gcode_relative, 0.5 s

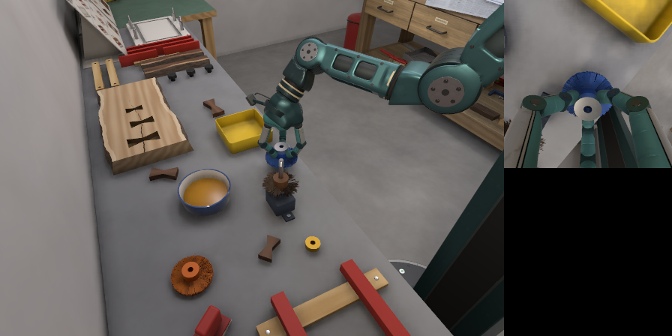R 394 -308 905, 0 1 -100, -98 -17 0, 26, tips 0 -23 152, 19 11 152, -17 10 151. Base. Camera 609 277 1430, -16 -71 -68, -96 26 -4

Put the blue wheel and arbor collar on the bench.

G91 G1 X-0.5 Y-0.4 Z-30.4 A0.0 B0.0 C0.0 S11.5
M100 (index) 0.0 1.0 0.0
